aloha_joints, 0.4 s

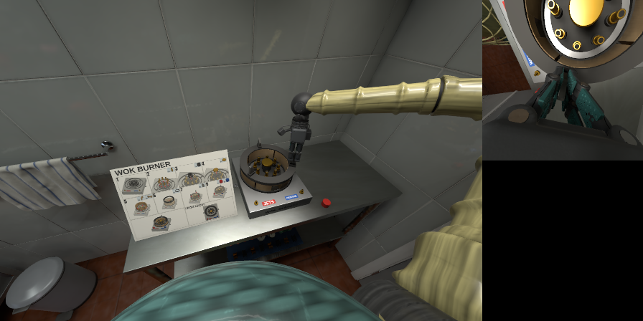R joints 130 56 44 114 -68 -79 -21, 629 -335 189, -17 -1 -99, 90 -41 -15, 9. Torso joints 676. Base. Camera 132 -14 679, 71 -11 -69, -16 -99 0
[2.275, 0.981, 0.767, 1.987, -1.184, -1.387, -0.366, 0.08, 0.676, 0.000, 0.000, 0.000]

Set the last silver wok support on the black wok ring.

[2.274, 0.983, 0.765, 1.988, -1.185, -1.382, -0.367, 0.00, 0.676, 0.000, 0.000, 0.000]
